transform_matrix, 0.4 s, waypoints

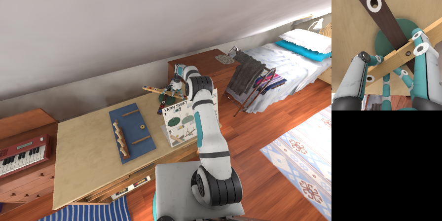R 779 48 80, 3 11 -99, 93 -38 -1, 32, tips 0 -25 145, 90 -30 145, 14 18 145, -14 18 146, -97 -31 142. Base. Camera 19 181 828, 61 -5 -79, -8 -100 0
matrix: 0.374 0.927 0.032 0.779 0.921 -0.375 0.108 0.048 0.112 -0.011 -0.994 0.080; gripper: 0.032; thumb: 0.000 -0.025 0.145; index: 0.090 -0.030 0.145; middle: 0.014 0.018 0.145; ring: -0.014 0.018 0.146; little: -0.097 -0.031 0.142
base: 0.000 0.000 0.000

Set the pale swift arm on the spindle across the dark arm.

matrix: 0.374 0.927 0.033 0.780 0.920 -0.375 0.112 0.048 0.116 -0.011 -0.993 0.078; gripper: 0.017; thumb: 0.000 0.007 0.125; middle: 0.012 -0.006 0.132; ring: -0.012 -0.006 0.134; little: -0.100 -0.032 0.140
